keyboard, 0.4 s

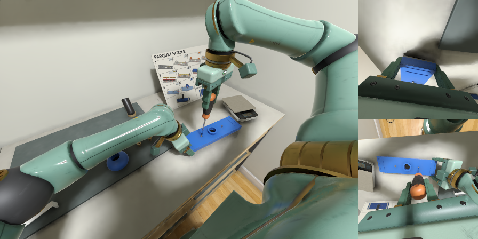R 98 232 319, 0 100 1, -71 0 -71, 31. L 27 422 283, 38 90 20, -47 0 88, 79. Base. Head -37 44. Camera 449, 0 70 72, 100 0 0

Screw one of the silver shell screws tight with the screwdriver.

R> d1 w2 q46 x9 L> x10
